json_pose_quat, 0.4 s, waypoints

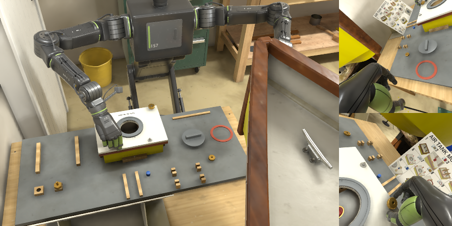R 541 -299 133, 0 -1 -100, 92 39 0, 18, tips 16 24 124, 15 70 125, 7 44 73, -10 41 64, -22 39 57. L 497 295 191, 1 0 -100, -68 73 -1, 22, tips 15 -21 124, 15 -73 125, 7 -43 74, -10 -40 66, -21 -39 60. Base. Camera 1373 -309 1095, -69 18 -70, 25 97 1
{"right": {"position": [0.541, -0.299, 0.133], "rotation": [0.002, 0.551, 0.835, -0.004], "gripper": 0.018, "thumb": [0.016, 0.024, 0.124], "index": [0.015, 0.070, 0.125], "middle": [0.007, 0.044, 0.073], "ring": [-0.010, 0.041, 0.064], "little": [-0.022, 0.039, 0.057]}, "left": {"position": [0.497, 0.295, 0.191], "rotation": [0.003, -0.368, 0.930, -0.002], "gripper": 0.022, "thumb": [0.015, -0.021, 0.124], "index": [0.015, -0.073, 0.125], "middle": [0.007, -0.043, 0.074], "ring": [-0.010, -0.040, 0.066], "little": [-0.021, -0.039, 0.060]}, "base": [0.000, 0.000, 0.000]}

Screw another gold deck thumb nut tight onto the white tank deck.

{"right": {"position": [0.543, -0.298, 0.133], "rotation": [0.003, 0.275, 0.961, -0.002], "thumb": [0.016, 0.025, 0.124], "index": [0.015, 0.069, 0.125], "ring": [-0.010, 0.041, 0.065], "little": [-0.022, 0.039, 0.058]}, "left": {"rotation": [0.004, -0.368, 0.930, -0.003], "gripper": 0.023, "thumb": [0.015, -0.020, 0.124], "index": [0.014, -0.073, 0.126], "ring": [-0.010, -0.041, 0.065]}, "base": [-0.001, 0.000, 0.000]}
